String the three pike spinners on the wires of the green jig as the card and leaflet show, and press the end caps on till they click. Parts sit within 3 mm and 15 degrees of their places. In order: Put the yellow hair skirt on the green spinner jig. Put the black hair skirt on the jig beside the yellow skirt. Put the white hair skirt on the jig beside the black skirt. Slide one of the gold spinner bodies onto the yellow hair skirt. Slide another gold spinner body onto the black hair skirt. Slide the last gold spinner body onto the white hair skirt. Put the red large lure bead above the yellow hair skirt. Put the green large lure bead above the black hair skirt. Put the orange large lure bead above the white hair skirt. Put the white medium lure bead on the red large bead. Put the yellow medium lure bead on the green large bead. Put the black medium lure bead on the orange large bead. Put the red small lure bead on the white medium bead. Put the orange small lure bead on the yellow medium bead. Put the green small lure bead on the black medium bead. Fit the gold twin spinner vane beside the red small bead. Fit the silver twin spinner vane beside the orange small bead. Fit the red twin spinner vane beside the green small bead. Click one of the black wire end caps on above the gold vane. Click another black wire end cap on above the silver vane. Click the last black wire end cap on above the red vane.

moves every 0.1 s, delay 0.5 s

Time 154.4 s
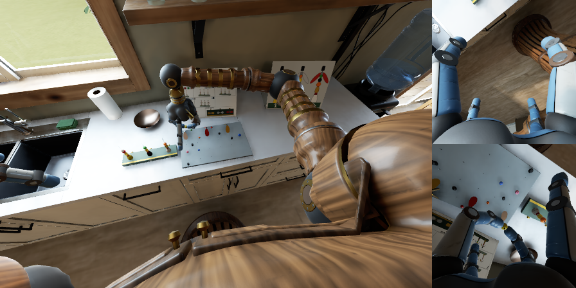C557 R457644366501600500402501518009t500485662i627500673m500514662r384500677e558584369 L397565258500600500590500544195t500610679i610500679m500390679r390500679e341532179

R457498484500517501500
R461501484501516501500
R465503485501514501500e465499489
R470504488500512501500
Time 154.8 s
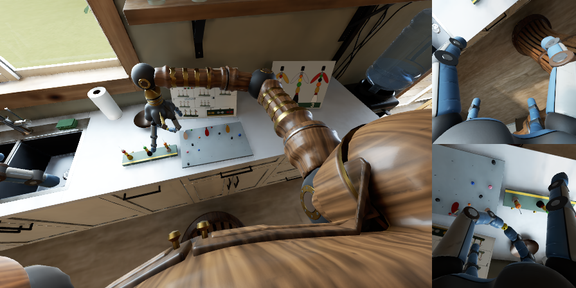C557 R437641358501600500410501544009t500485662i627500673m500514662r384500677e537583368 L398565258500600500590500544195t500610679i610500679m500390679r390500679e341532179

R477506491500509501500m501495497
R484510493500506501500
R491510495501503501500
R497508497
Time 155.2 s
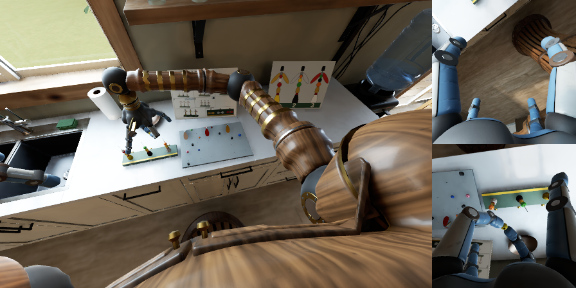C557 R418641351501600500424501565009t500485662i627500673m500514662r384500677e519582363 L398565258500600500590500544195t500610679i610500679m500390679r390500679e342532179

R501505499
R502502500500500501500
hold
hold
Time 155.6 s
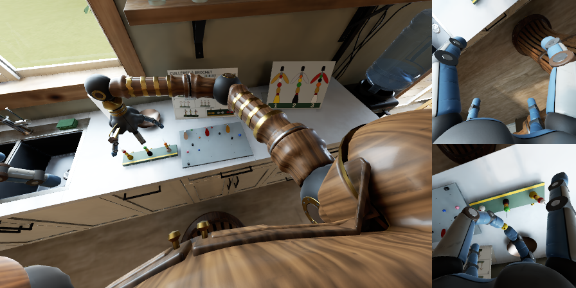C557 R408645348501600499433501575009t500485662i627500673m501514662r384500677e511584360 L398565258500600500590500544195t500610679i610500679m500390679r390500679e342532179

hold
hold
hold
hold
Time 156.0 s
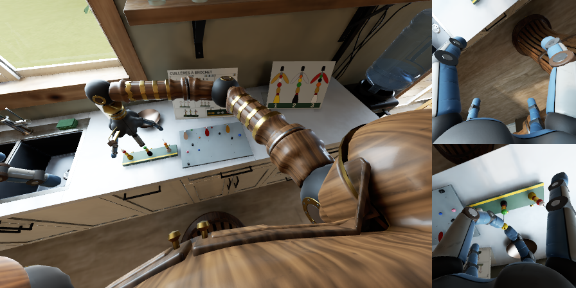C557 R407647348500600500434500575009t500485662i627500673m501514662r384500677e511585360 L398565258500600500590500544195t500610679i610500679m500390679r390500679e342532179

R503499500
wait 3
R501503499
R501508499
R502510499
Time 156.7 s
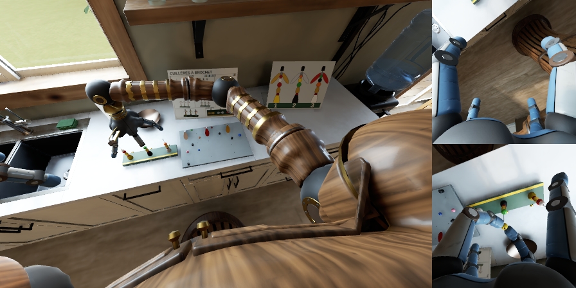C557 R408647348500600500434500575009t500485662i627500673m501514662r384500677e511586360 L398565258500600500590500544195t500610679i610500679m500390679r390500679e342532179

R502510499e499503499
R501516499e499505498
R501522500e497511496
R502521499e498512496
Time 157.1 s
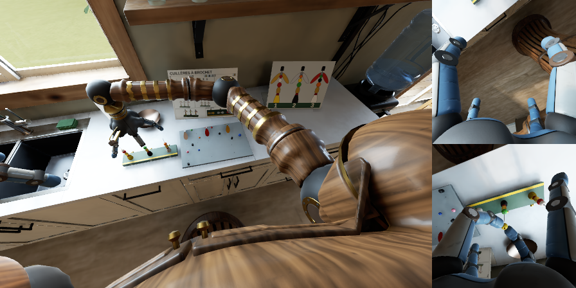C557 R408648348500600500434500575009t500485662i627500673m501514662r384500677e511587360 L398565258500600500590500544195t500610679i610500679m500390679r390500679e342532179

R502516499e498509497
R501507499t500503499m499495497e498504498
R502501499e498501499
R502499499
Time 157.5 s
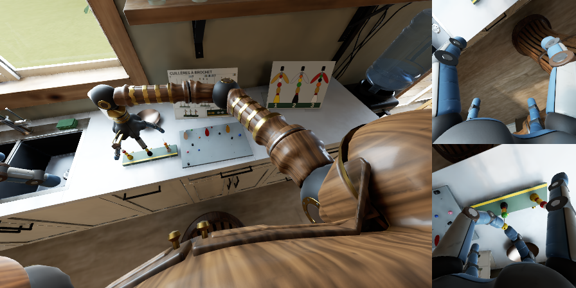C557 R408655348500600500434500575009t500485662i627500673m501514662r384500677e511590359 L398565258500600500590500544195t500610679i610500679m500390679r390500679e342532179

hold
hold
Rt500502499i501500499m500497498
Rt500500499i501500500m500499500
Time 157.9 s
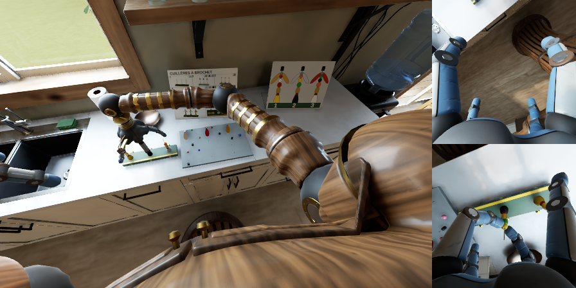C557 R408661348500600500434500575009t500485663i627500673m501514662r384500677e512592358 L398565258500600500590500544195t500610679i610500679m500390679r390500679e342532179

Rt500499500m500501500
Rt500498500i502500499m500502500
Rt500498500m500503500
Rt500497500i499500501m500503500
Rt500496500i499500500m500504500
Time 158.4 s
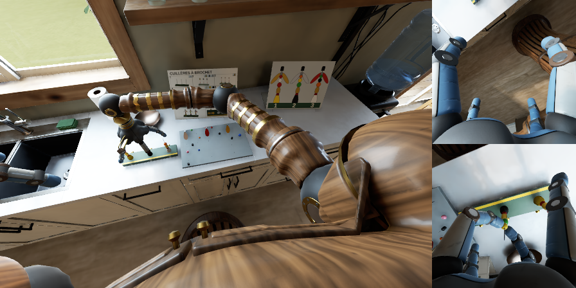C557 R408661348500600500434500575010t500485663i625500673m501514662r384500677e512592359 L398565258500600500590500544195t500610679i610500679m500390679r390500679e342532179

Ri508500494r486500493
Ri512500491r483500491
Ri513500491r479500487
R501493499i517500487r485500489
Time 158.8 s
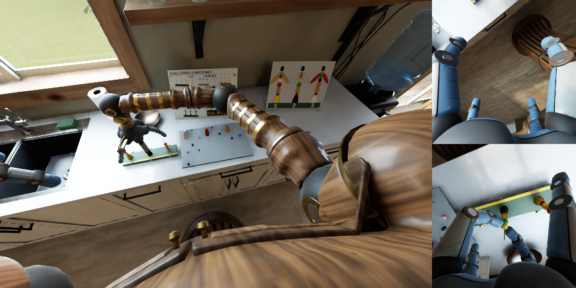C557 R408661348500600500434500575014t500483663i627500672m501517662r384500677e512592359 L398565258500600500590500544195t500610679i610500679m500390679r390500679e342532179

R501484499r487500490
R502474500i510500492m499501501r491500493
R502466500e497483503
R507467502i504500496r498500498e501482505
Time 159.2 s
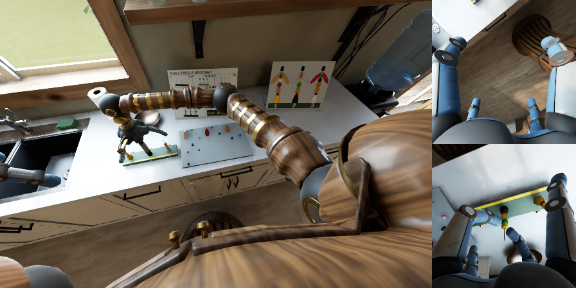C557 R408661348500600500434500575021t500479663i629500671m501520662r371500671e512592358 L398565258500600500590500544195t500610679i610500679m500390679r390500679e342532179

R516475505500499500500e509488507
R528485509500498500500e522495510
R539495514500497500500i505500496r496500496e533503511
R547503517499497500500i503500497r497500497e540507511
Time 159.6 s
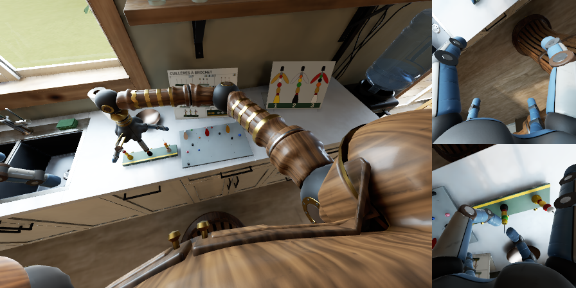C557 R408653348500600500434500575021t500479663i643500661m500520663r355500659e512587360 L398565258500600500590500544195t500610679i610500679m500390679r390500679e342532179

R550506518499497499500i504500496e545507510
R550507518500497499500i501500499e546506508
R550508517500496499500r497500497e546507505
R550509517499496499500r497500497e546506503
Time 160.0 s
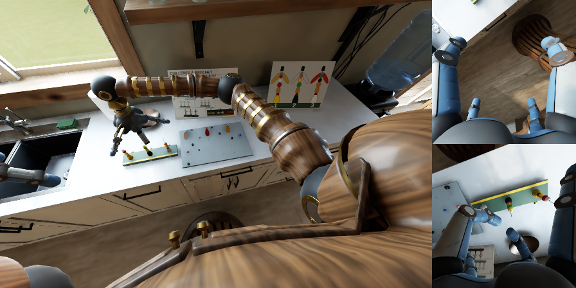C557 R417643351500600501432499573022t500479663i642500661m500521663r358500661e523585365 L398565258500600500590500544195t500610679i610500679m500390679r390500679e342531180

R550509518499497499500
R550509518500497499500r497500497
R550509518500497499500r497500497e546505496
R550510518500497499500r497500497e546504494
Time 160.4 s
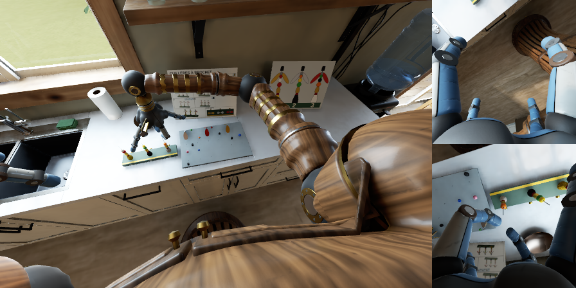C557 R438646359499600501428499570022t500479663i646500657m500521663r359500662e544588368 L398565258500600500590500544195t500610679i610500679m500390679r390500679e341532179

R550510518500496500500r497500497e544503492
R549510518500496500500r496500496e544503490
R549510517500497499500e542503488
R546510516500497499500r494500495e539503487
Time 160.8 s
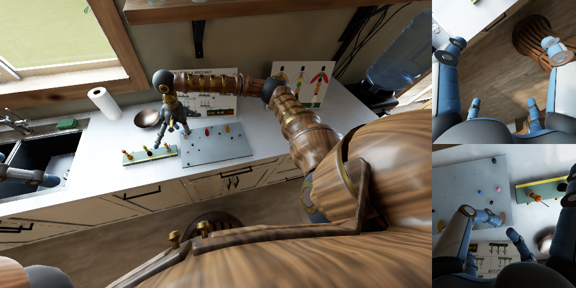C557 R459650367500600500425500566022t500479663i646500658m500521663r361500664e566591367 L398565258500600500590500544195t500610679i610500679m500390679r390500679e341532179

R542509515500497499500e535502487
R538509513500498499500e529501488
R532509512500498500500r495500496e524501489
R526510509r495500496
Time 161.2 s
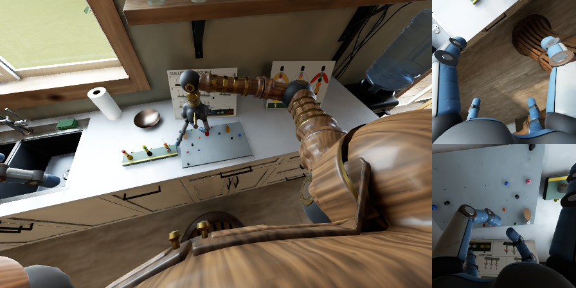C557 R481655376499600500421499561022t500479663i646500658m500521663r363500666e587593362 L397565258500600500590500544195t500610679i610500679m500390679r390500679e341532179

R520511506500499499500r495500496
R513510504r495500496
R506508502
R502506500
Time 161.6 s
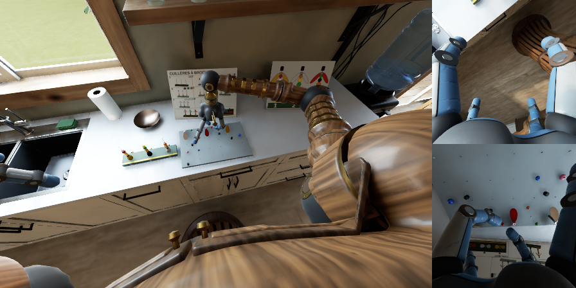C557 R499660382500600500418500558022t500479663i646500658m500521663r361500664e601594356 L397565258500600500590500544195t500610679i610500679m500390679r390500679e341532179

Rr498500498
hold
hold
hold
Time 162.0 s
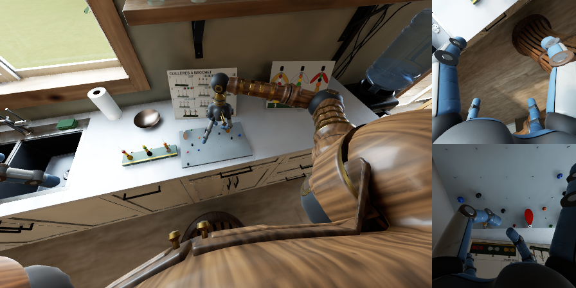C557 R506665385500600500417500556022t500479663i646500658m500521663r355500659e605596354 L397565258500600500590500544195t500610679i610500679m500390679r390500679e341532179

hold
hold
hold
R501507498
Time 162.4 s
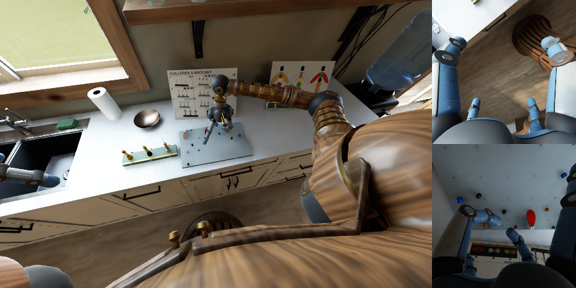C557 R506666385500600500418500557022t500479663i646500658m500521663r356500659e605596354 L397565258500600500590500544195t500610679i610500679m500390679r390500679e341532179

R501515498
R501523499
R501528500e498513496
R501527499e498511497
R501520499e498509497
R501515499e498508497
R501511499e499505498
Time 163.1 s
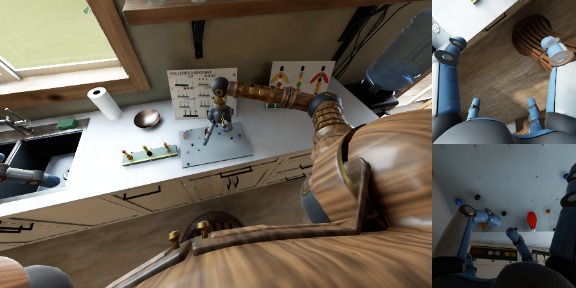C557 R506670385500600500418500557022t500479663i646500658m500521663r356500659e605599353 L397565258500600500590500544195t500610679i610500679m500390679r390500679e341532179

R501506499
hold
R501501499
Rm501501501
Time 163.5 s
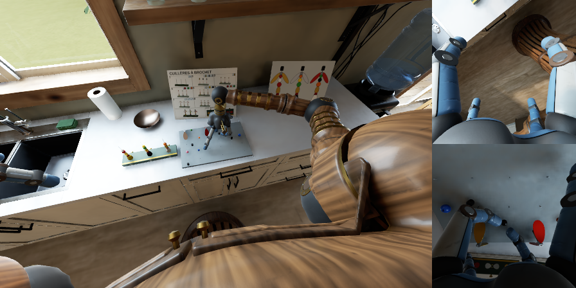C557 R506681385501600500418501557022t500479663i646500658m500521663r356500659e604604351 L397565258500600500590500544195t500610679i610500679m500390679r390500679e341532179

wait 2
Rt500504501m500496501r498500498
hold
Rt500504501m500496501
Rt500505500m500495500
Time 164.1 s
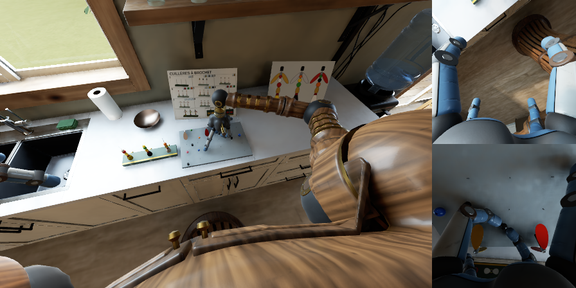C557 R506684385500600500418500557021t500480662i646500658m500520662r356500659e604604351 L397565258500600500590500544195t500610679i610500679m500390679r390500679e341532179

Rt500505500m500495500
Rt500500499m500499500
Rt500501498i497500503m500497497r499500499
Rt500502497i493500506m500495495r504500503
R501499499i493500506m500495497r508500506
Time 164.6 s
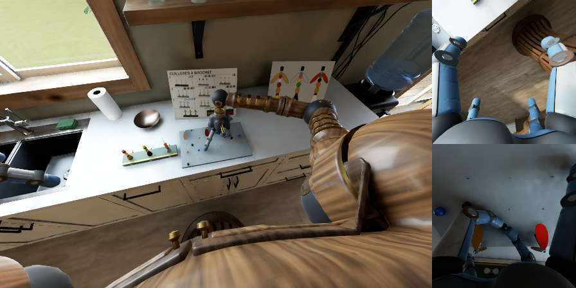C557 R506684385500600500418500557011t500485663i646500658m500516663r357500660e604604351 L397565258500600500590500544195t500610679i610500679m500390679r390500679e341532179

R501495499i492500506r508500507
R501491499i492500506r505500504
R501490499i492500506r502500501
R501487499i492500505r503500502
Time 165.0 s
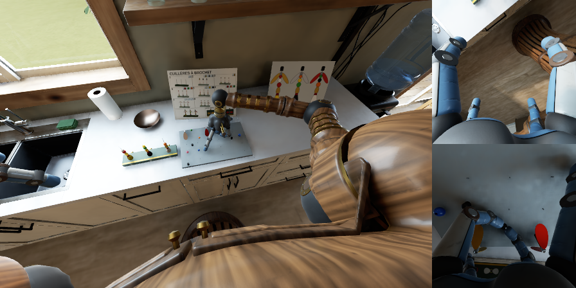C557 R506684385500600500418500557010t500485662i644500660m500515662r359500662e604604351 L397565258500600500590500544195t500610679i610500679m500390679r390500679e341532179

R501481499i492500505r503500502
R497474498i492500505r505500503
R489469494500501500500i492500505r503500502e492486510
R477470489500503500500i493500504e482487514
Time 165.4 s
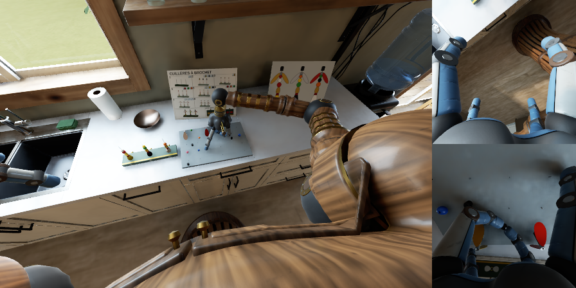C557 R506681385500600500418500557010t500485662i634500667m500514662r368500669e604603351 L397565258500600500590500544195t500610679i610500679m500390679r390500679e341532179

R465476484499504500500r502500501e471494516
R457481481499504500500e463497517
R455482479500504500500i498500501r501500500e459496517
R455482479500504500500i498500501r502500501e458496515
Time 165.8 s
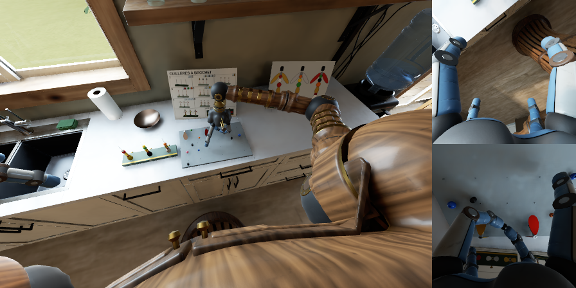C557 R503670384500600501418500557010t500485662i625500673m500514662r373500672e603599354 L397565258500600500590500544195t500610679i610500679m500390679r390500679e341532179

R455482479500504500500r503500501e456494514
R455482479500504501500r504500502
R455482480500504501500
R455482480500504501500i499500500r504500502
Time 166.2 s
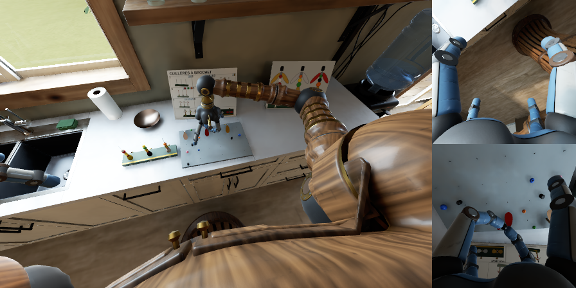C557 R486660376500600500422500562010t500485662i620500675m500514662r375500673e588596361 L397565258500600500590500544195t500610679i610500679m500390679r390500679e341532179

R456482480500504500500e453491506
R458484480500504500500e455489504
R461485482500504501500i498500501r502500501e457492501
R466488484500504501500e464495499
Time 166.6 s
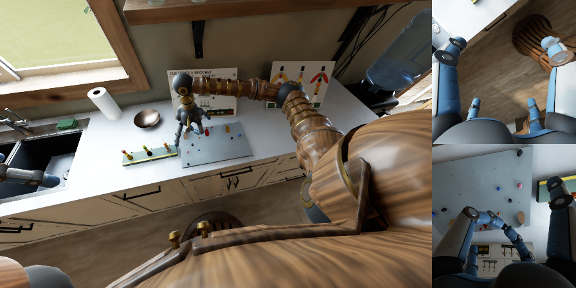C557 R465653368500600500426500568010t500485662i619500676m500514662r379500675e568593366 L397565258500600500590500544195t500610679i610500679m500390679r390500679e341532179

R471492486500503501500e468495498
R476497488500502501500
R482502490
R489506493
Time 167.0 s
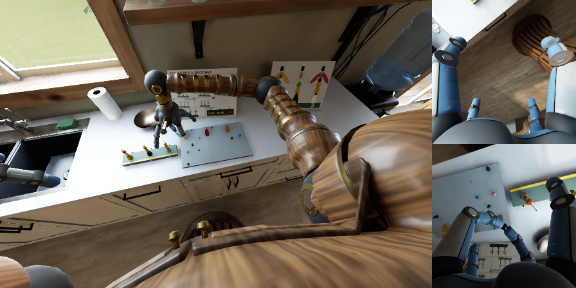C557 R446646359501600500431501572010t500485662i618500676m500514662r382500676e548589368 L398565258500600500590500544195t500610679i610500679m500390679r390500679e341532179

R496507497
R500505499
R501502499
hold
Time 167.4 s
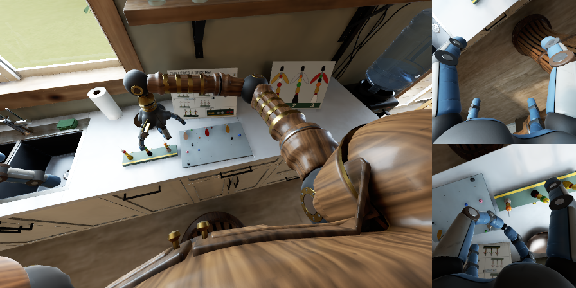C557 R434644354501600499433501575010t500485662i616500677m500514662r382500677e536588367 L398565258500600500590500544195t500610679i610500679m500390679r390500679e342532179

hold
hold
R502504500
R502508500
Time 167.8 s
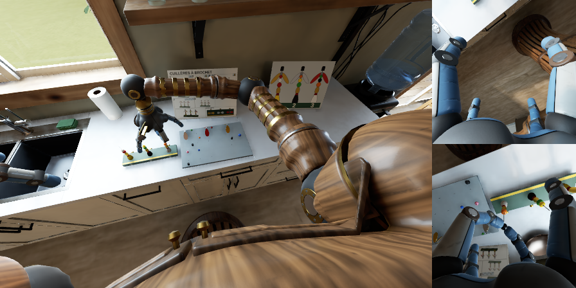C557 R433647353500600500433501575010t500485662i616500677m500514662r382500677e535590366 L398565258500600500590500544195t500610679i610500679m500390679r390500679e341532179

R502509500
R502510499
R502516499e499507498
R501522499e501508498
R501521499
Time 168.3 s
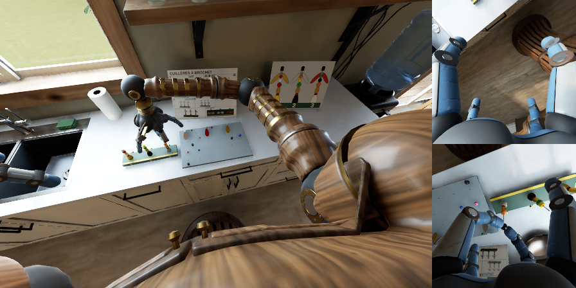C557 R433648354500600500433500574010t500485662i616500677m500514662r382500677e536591366 L398565258500600500590500544195t500610679i610500679m500390679r390500679e341532179

R501515499
R502508499
R502502499
hold
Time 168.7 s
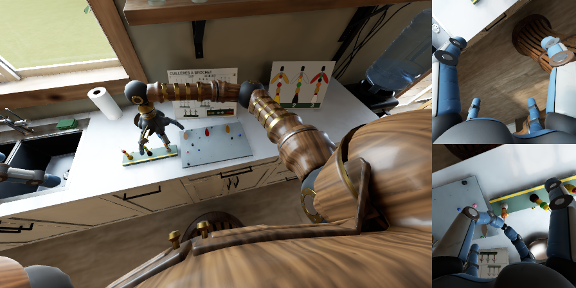C557 R433655354500600500433501575010t500485662i616500677m500514662r382500677e536594365 L398565258500600500590500544195t500610679i610500679m500390679r390500679e341532179

hold
hold
Rt500501499m500498498
Rt500499500m500499500
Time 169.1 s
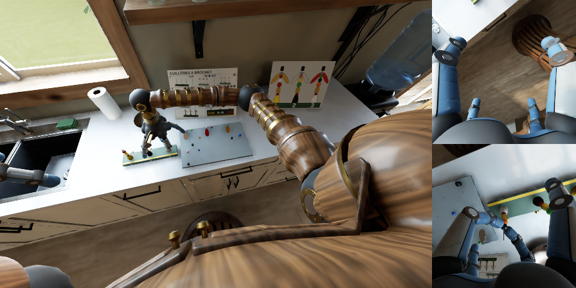C557 R433661353500600500433501574010t500485662i616500677m500514662r383500677e536596365 L398565258500600500590500544195t500610679i610500679m500390679r390500679e342532179

Rm500501500
Rt500498500m500502500
Rt500498500m500503500
Rt500498500m500503500
Ri509500496m500503500r492500496
Rt500499500i517500491r483500490
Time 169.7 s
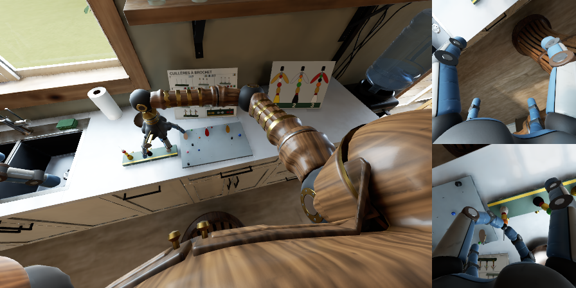C557 R433661353500600500433500574011t500484662i616500677m500515662r383500677e536596365 L398565258500600500590500544195t500610679i610500679m500390679r390500679e341532179

R501494499t500499500i517500490r483500490
R501485499i514500491m500501501r485500490
R501475500i511500492r487500490
R502468500i511500491r490500491
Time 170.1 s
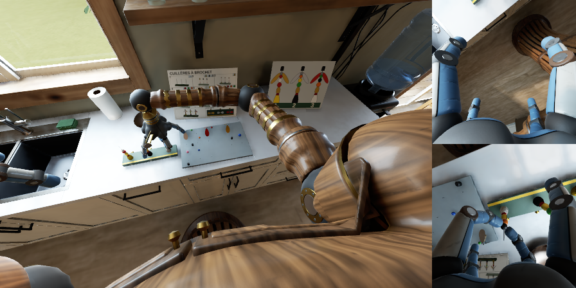C557 R433661353500600500433500574016t500482662i616500677m500518662r382500677e536596365 L398565258500600500590500544195t500610679i610500679m500390679r390500679e341532179

R505469502500501500500i507500494r493500494e500482505
R510476506500502500500i505500496
R519486512500503500500i505500496r498500498
R529498519500505500500i504500496
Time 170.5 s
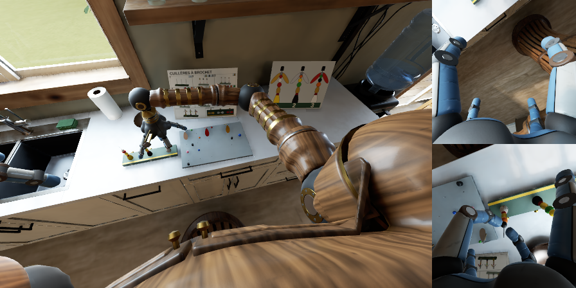C557 R433656353500600500433500574019t500481662i636500666m500519662r364500666e536594365 L398565258500600500590500544195t500610679i610500679m500390679r390500679e341532179

R536507525500506500500
R541511528500507500500t500499501i502500498e537505501
R542512528500507499500i503500497r499500500
R541511528500507499500i503500497
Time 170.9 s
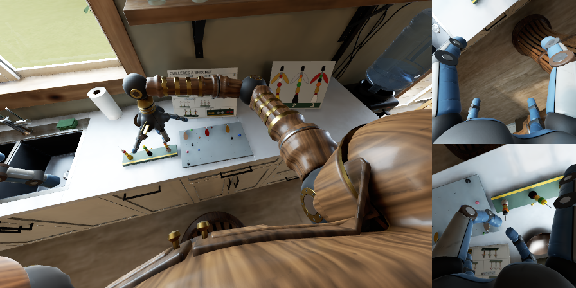C557 R436644356500600500435500576019t500481662i643500660m500520663r355500658e540588368 L398565258500600500590500544195t500610679i610500679m500390679r390500679e342532179

R541511528500508500500i505500496
R541511528500508500500e536504495
R541512528500507500500i504500496
R541511529500507499500i501500499
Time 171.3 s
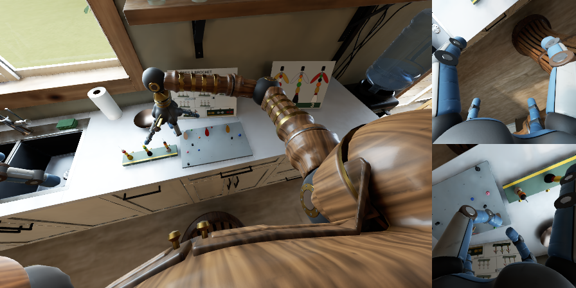C557 R451648367500600500443500582019t500480663i642500661m500520663r355500657e557591368 L398565258500600500590500544195t500610679i610500679m500390679r390500679e341532179

R539511527500507499500
R535510523501506500500e525503493
R530511520501505500500e521501494
R525510517501505500500
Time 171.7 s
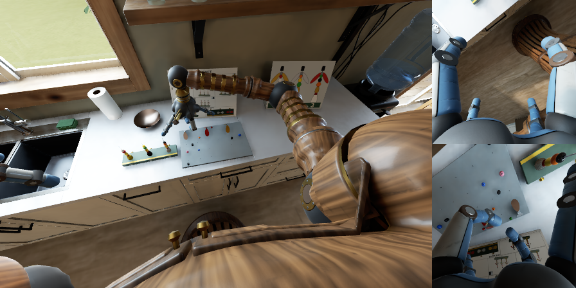C557 R469653380500600500452500588020t500480663i646500658m500520663r354500657e574595365 L398565258500600500590500544195t500610679i610500679m500390679r390500679e341532179

R520510513500504500500
R516511510500503500500
R510510506
R506508503
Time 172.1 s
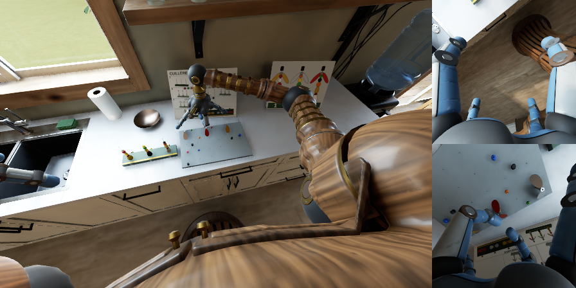C557 R485658391500600500461500592020t500480663i646500657m500520663r354500657e586597361 L397565258500600500590500544195t500610679i610500679m500390679r390500679e341532179

R503505500
R501502499
hold
hold
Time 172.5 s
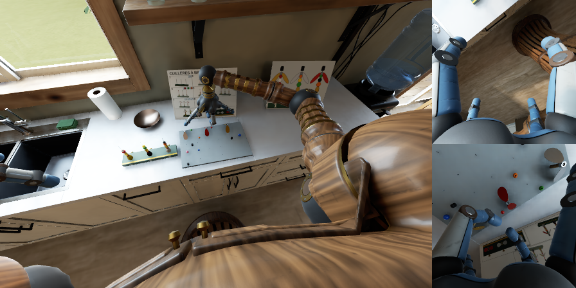C557 R493664397500600499466500594020t500480663i646500657m500520663r354500657e590599359 L397565258500600500590500544195t500610679i610500679m500390679r390500679e341532179

hold
R502507499
R502515499
R501523499e497509497
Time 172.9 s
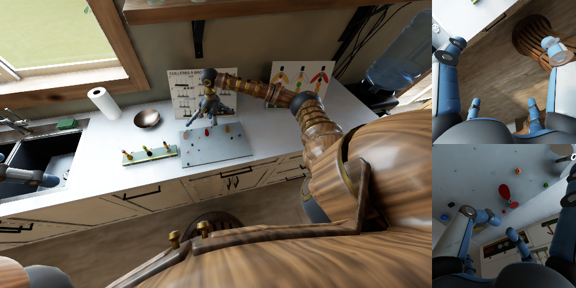C557 R493666398500600500466500594020t500480663i646500657m500520663r354500657e590600359 L397565258500600500590500544195t500610679i610500679m500390679r390500679e341532179

R501527499e497510497
R501525499e497510497
R501520499
R501515499
